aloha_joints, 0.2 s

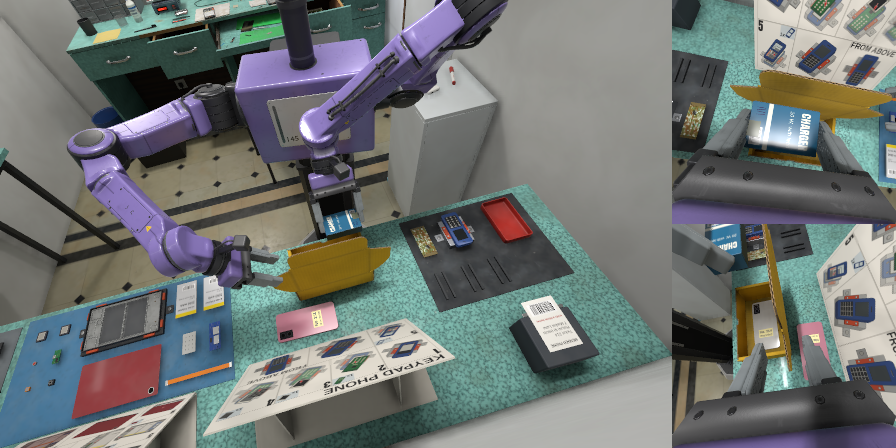R joints 106 54 72 101 114 74 -87, 488 -116 210, -11 63 -77, 98 18 0, 48. L joints 147 17 60 133 72 76 97, 394 48 236, 56 10 -82, 19 -98 0, 84. Torso joints 795. Base. Camera 806 66 821, -57 -4 -82, 7 99 -10
[2.564, 0.297, 1.043, 2.323, 1.262, 1.322, 1.687, 0.89, 1.853, 0.939, 1.251, 1.768, 1.990, 1.288, -1.514, 0.51, 0.795, 0.000, 0.000, 0.000]

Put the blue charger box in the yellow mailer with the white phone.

[2.408, 0.116, 0.994, 2.282, 1.105, 1.267, 1.917, 0.79, 1.855, 0.939, 1.250, 1.770, 1.989, 1.288, -1.512, 0.51, 0.795, 0.000, 0.000, 0.000]
